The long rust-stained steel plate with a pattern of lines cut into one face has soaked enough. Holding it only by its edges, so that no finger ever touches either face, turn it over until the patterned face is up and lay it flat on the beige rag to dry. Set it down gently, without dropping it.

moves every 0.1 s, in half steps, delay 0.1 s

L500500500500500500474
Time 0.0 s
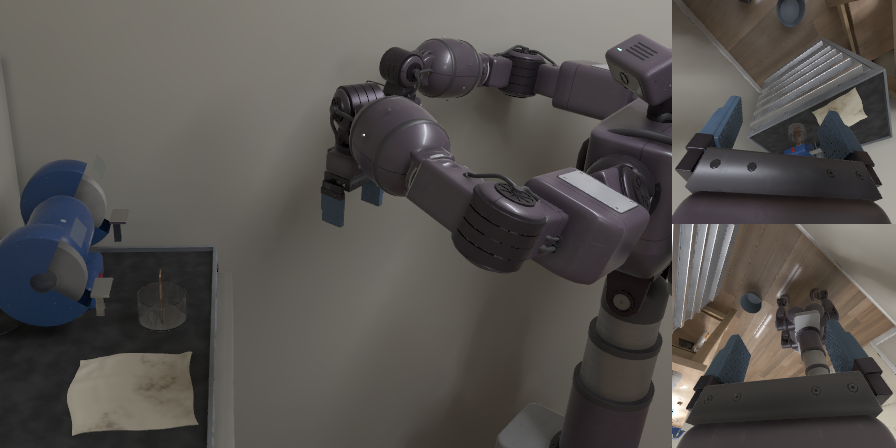C528 R544677671500600500562500578094e614645719 L519660568500600500438500422094e564626494

R498500498 L494498501498506498500
R497500495 L485496505497514495500
R494500490 L471494510492526492500
R491500486 L460490512488536489500
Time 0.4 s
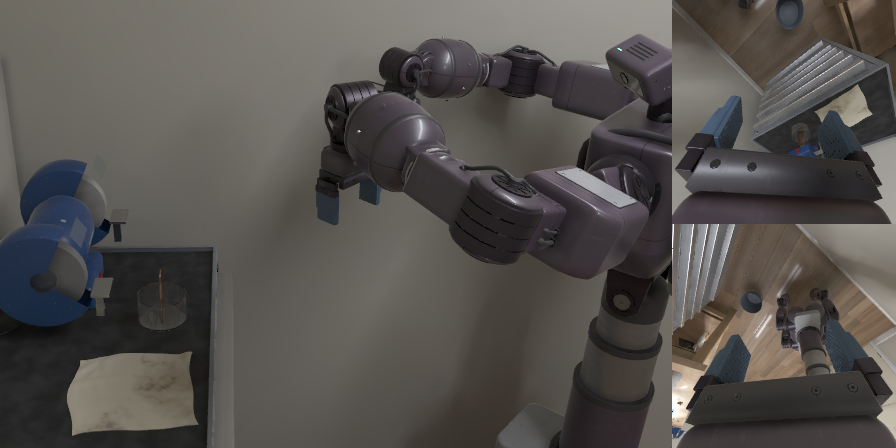C528 R543677670500600500562500578094e614645718 L517660568502600498432500426087e563624496

R488500481 L449488515484546488500
R487500475 L439486515480554487500
R484500470 L432484517476558488500
R483500467 L432484517476560490500
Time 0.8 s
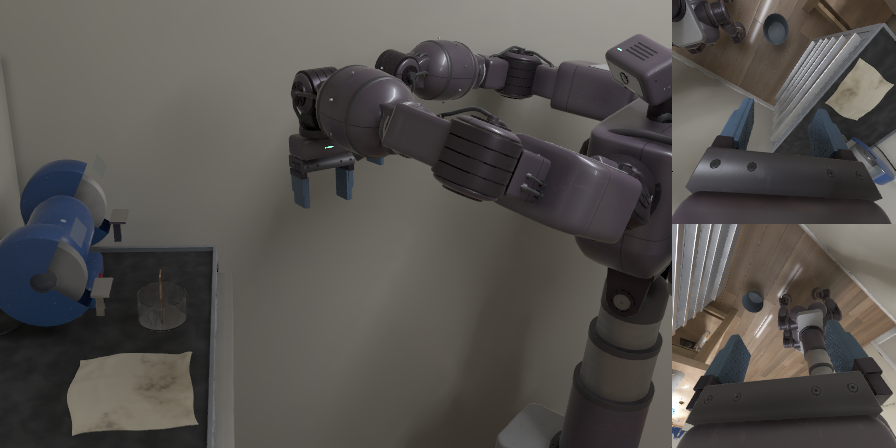C528 R540677666500600500562500578094e611645714 L505657572509598482410500455068e557609510

R482500463 L430486517475560494500e469462589
R480500461 L429486517474560496500e473476582
R480500461 L429486517473560500500
R478500460 L426484518473560502500
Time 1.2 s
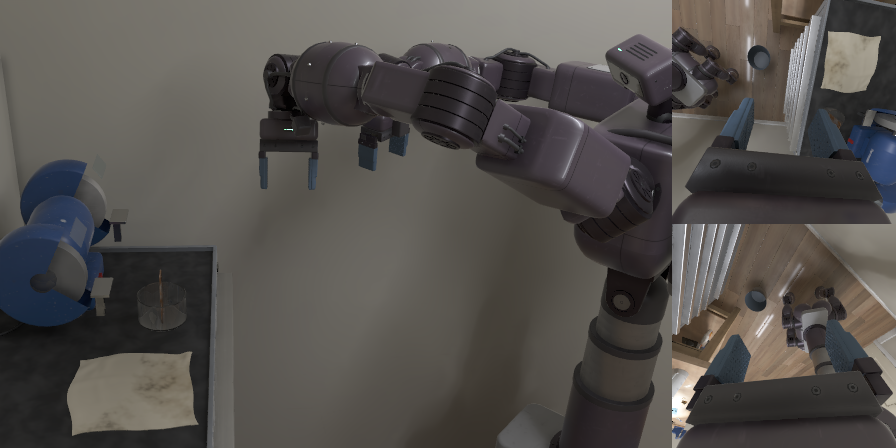C528 R536677658500600500562500578094e607644707 L490654576501592462400500499068e551600530

R480500461 L426484518474560506500
R480500461 L426486520475560509500
R480500461 L426486520475560511500
R480500463 L423486522476560515500
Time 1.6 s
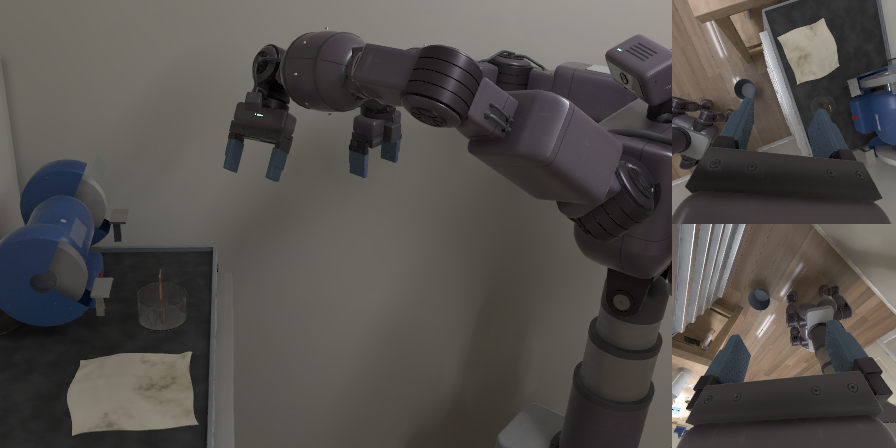C528 R532677649500600500562500578094e603643698 L474650581477583450409500542068e547597544

R483502467 L423486523480560518500
R484500470 L423486523481562520500
R486498472 L424486526483562521500
R489500477 L426486528486560524500
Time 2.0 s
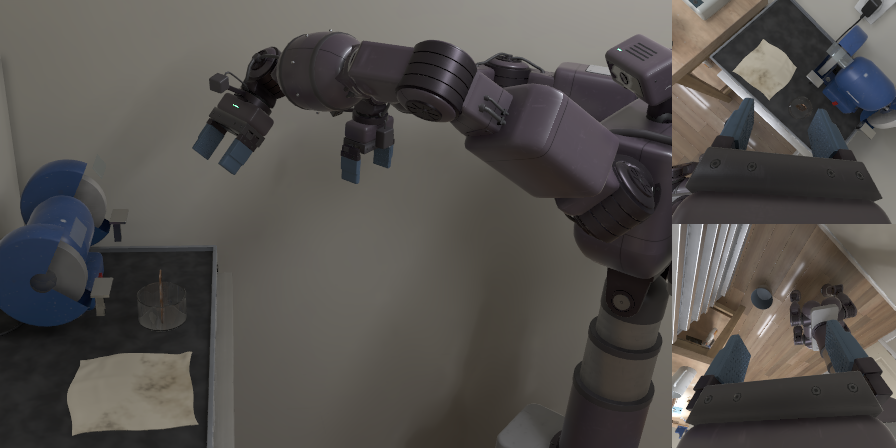C528 R528677642500600500562500578094e600641690 L458647586445570455437500578068e546597549

R491500484 L430488527488556524500
R494500490 L439488525491550521500
R497500495 L450490519496542518500
L462494516498534516500
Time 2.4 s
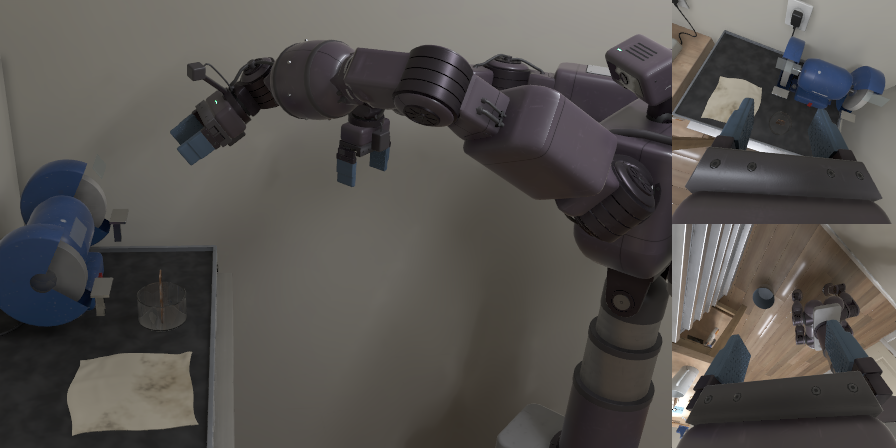C528 R526677639500600500562500578094e599641685 L444645592421557476472501596068e545599549

L473496510499526512500
L482496508500516508500
L491498504501508504500e496508491
hold
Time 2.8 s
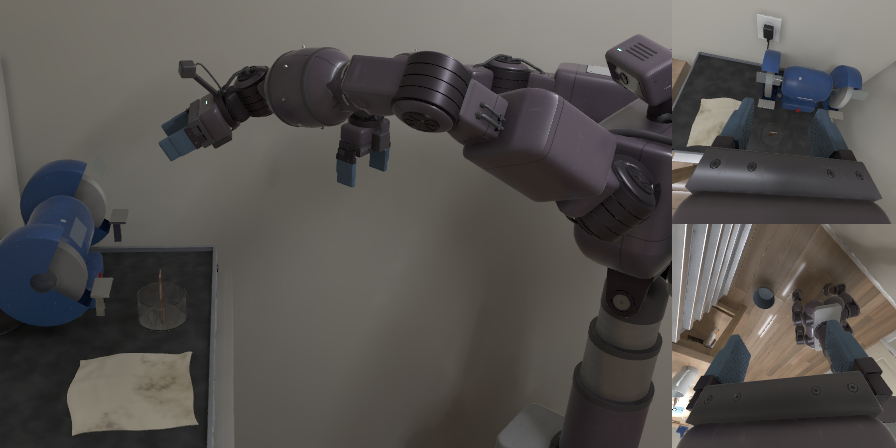C528 R526677639500600500562500578094e599641685 L438644595414550489488500599068e544601547

hold
hold
hold
R500502500 L498504500
R500512500e498510502 L498512500e502504509
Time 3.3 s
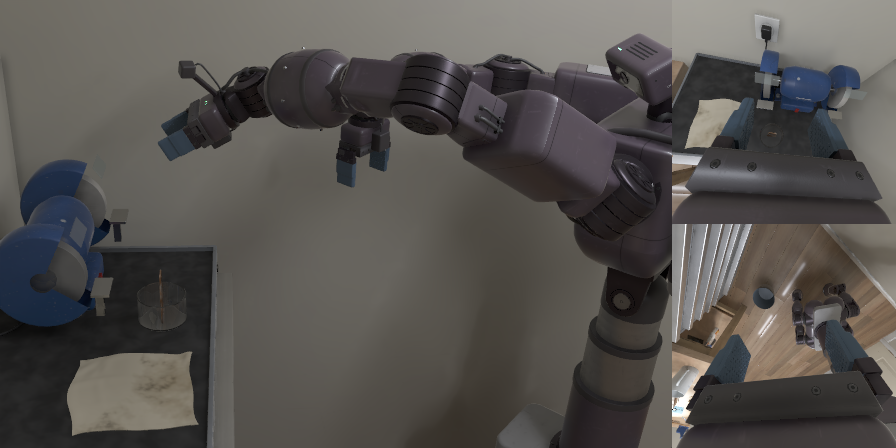C528 R526677639500600500562500578094e599641685 L438644595414550490488500599068e544601546

R498526500e497518505 L498526500e503510513
R498536502e494528509 L499538504e500522510
R498544502498500498500e493534513 L497546503498500498500e496528507
R500554500e491542514 L498556502e494532509
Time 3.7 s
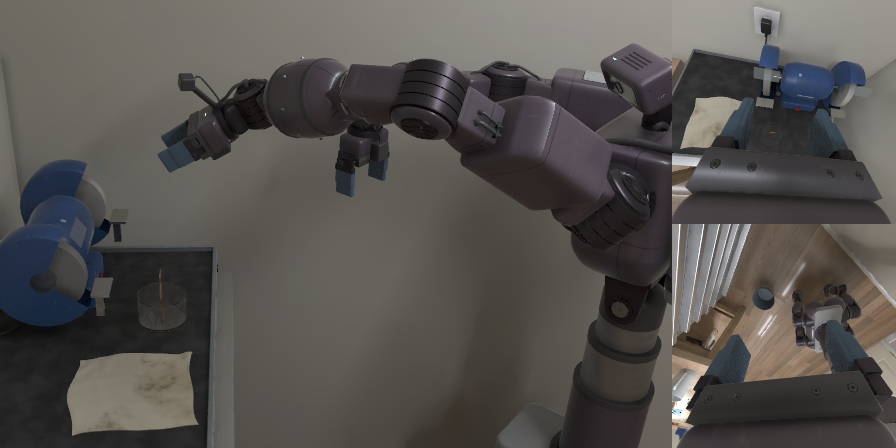C528 R526685639501600499562500578094e598647686 L438652595414550490488500599068e544606549

R498552500e490542516 L498552502e492534506
R500546502e487542520 L498546502e492536500
R500544502e485544521 L500548502e491538496
R500544502498500500500e483546521 L498548502e489538495
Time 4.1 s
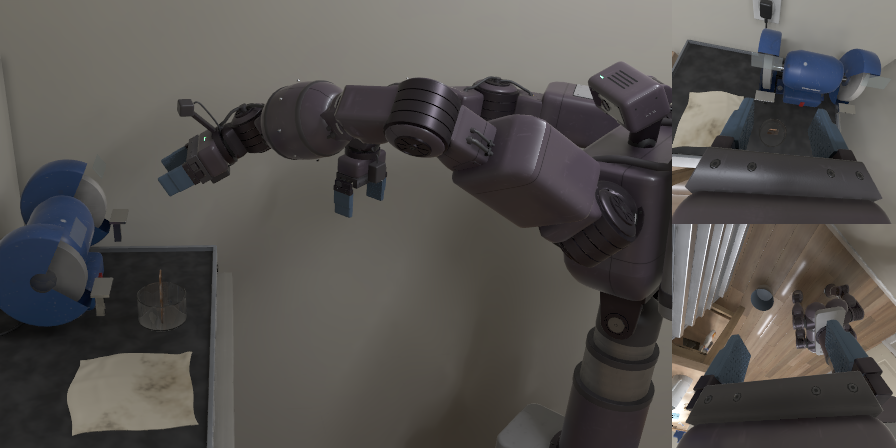C528 R526695639501600499562500578094e596654689 L437662595414551490488501599068e543611550

R498544500e483542521 L498542502498500498500e489536493
R498542500e481542520 L498542500e490538491
R500540500e481544522 L500542500e489542487
R500542502e479544522 L498544502e487542487
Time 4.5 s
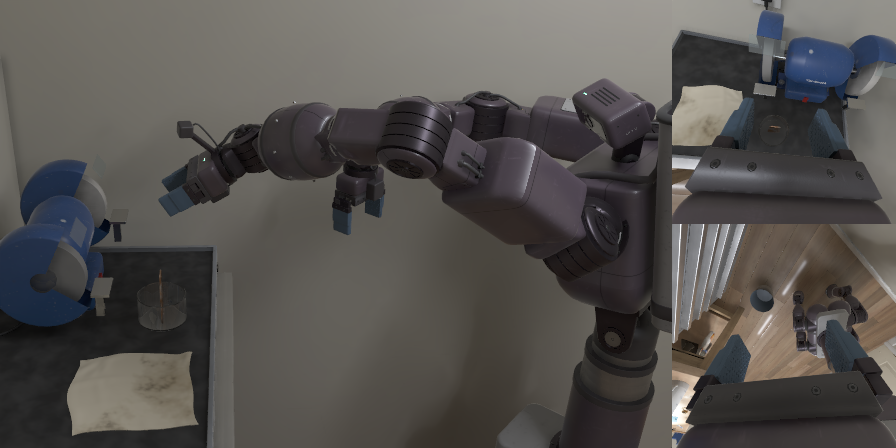C528 R525705639502600498562500578094e592663694 L437672595415552489488501599068e540620548

R500540502500500498500e479542522 L498540502e487542485
R500540500e477544521 L500540500e486548482
R500540500e476546523 L500540500e484552478
R500538500e476546525 L498538500e483556474
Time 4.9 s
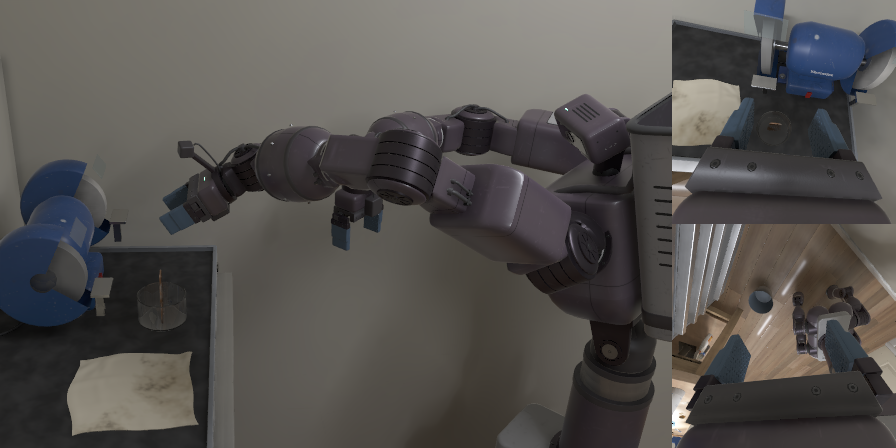C528 R525714639502600498562500578094e587673699 L437681595415551489488501599068e537629545

R500536500e474546525 L500536500e482564469
R500538500e472548524 L502538500e481574465
R500538498e472548524 L500540498e478590460
R500538498e470548524 L500538500500500502500e474610453
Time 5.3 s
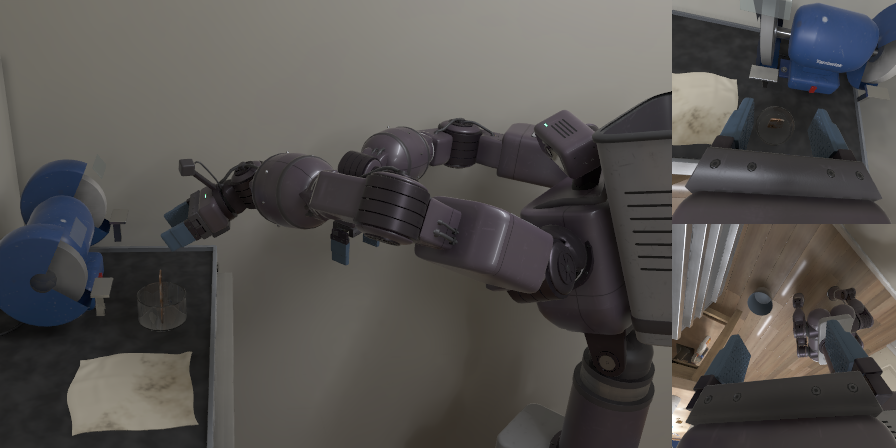C528 R525722639502600498562500578094e582684704 L437690595415552489488501599068e533644538

R502534498502500502500e470546522 L502530500e463656446
R502524498e471540520 L503516503502500502500e456698451
R502512498502500502500e477526513 L503506495503500503500e465666472
R502502498e488506506 L505490497503500505500e482594488
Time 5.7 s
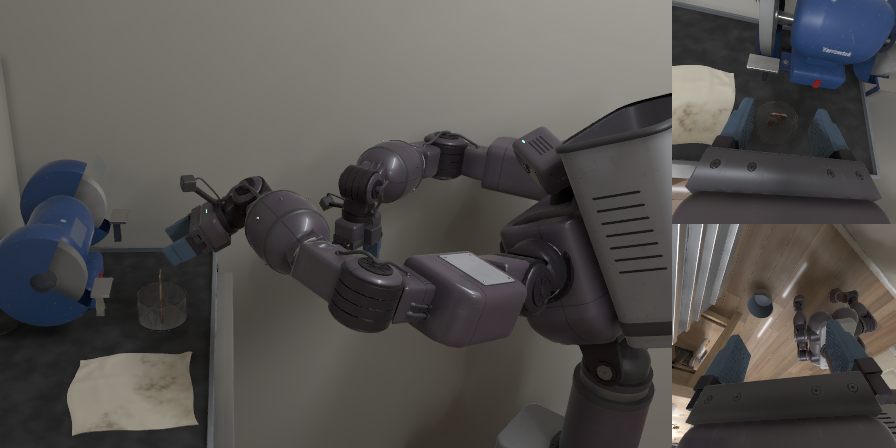C528 R526729639501600499562500578094e575693709 L437697595415552490489501599068e525676528

R504494499 L507484495
hold
hold
L494512501
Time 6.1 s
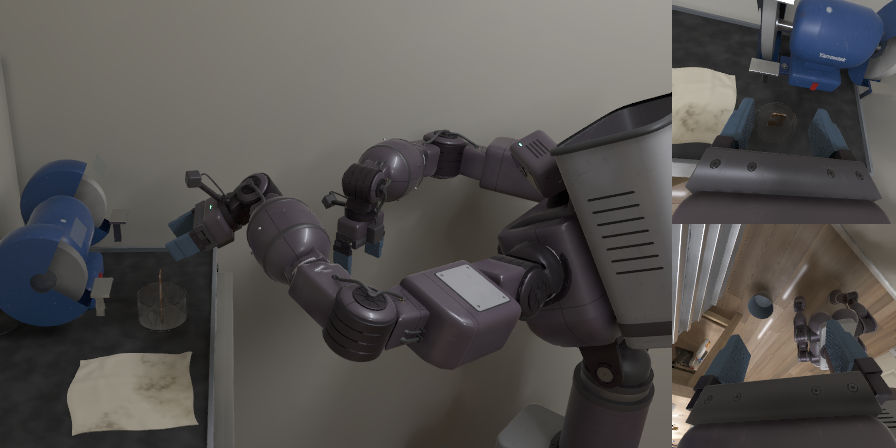C528 R526728639500600500562500578094e574693710 L439694594414550490488500599068e523688527

R498502502500500500500
hold
hold
hold
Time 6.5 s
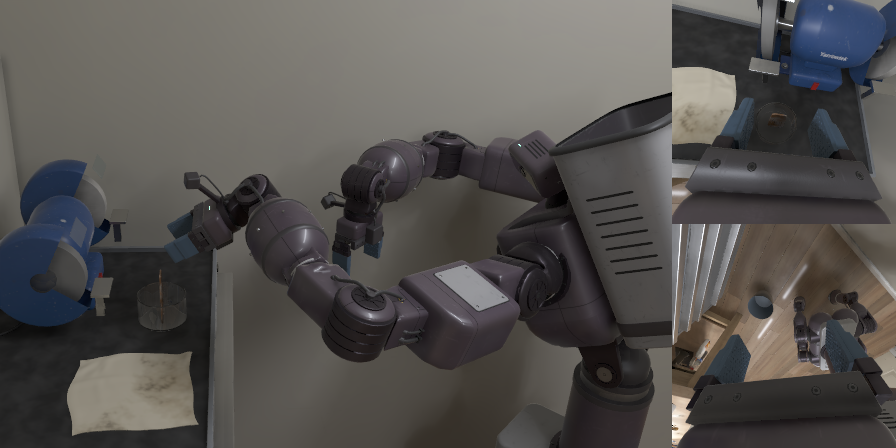C528 R526728639500600500562500578094e574694710 L438695594414550490488500599068e523688527

hold
L500502500500500502490
L500510500500500510500
L500524500498502520500
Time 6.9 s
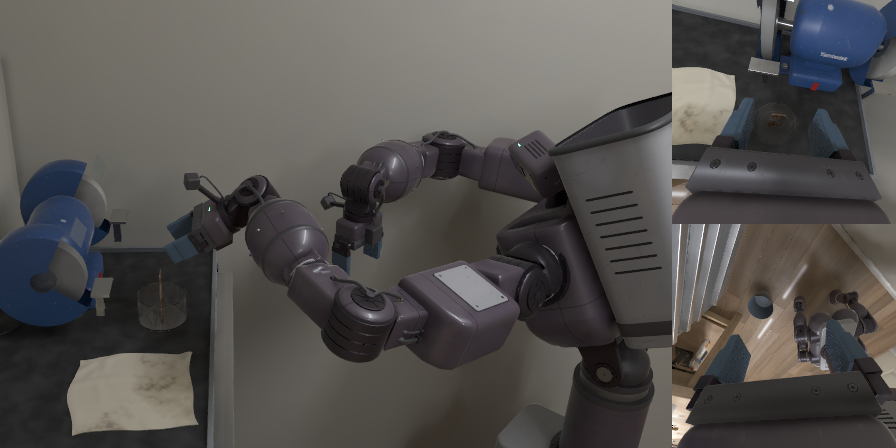C528 R526728639500600500562500578094e574694710 L438695594413548490488500599068e523688527

L498536500495502530500
L498540500496500536500
L500540500495500538500
L502540500495502538500
